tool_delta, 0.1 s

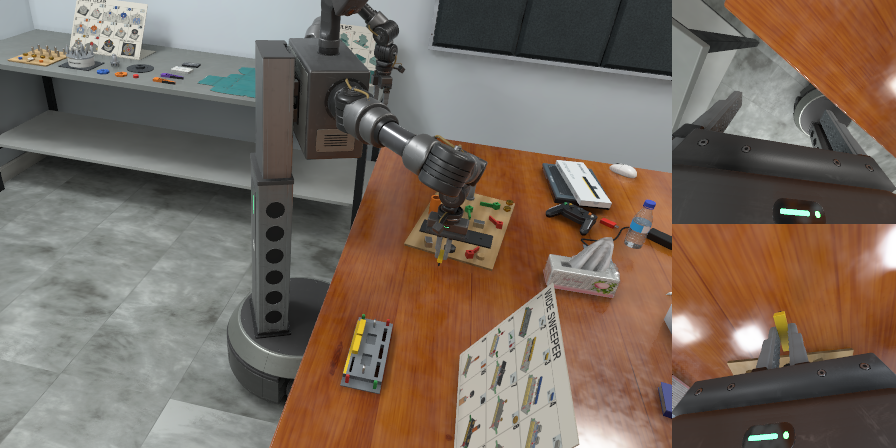R 371 904 1329, 0 100 0, -95 0 32, 13. L 240 782 2244, 0 100 0, 23 0 -97, 110. Base. Camera 975, 4 53 85, 100 -7 0

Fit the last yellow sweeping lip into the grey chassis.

R553508500500501498487 L500500500 B500500500
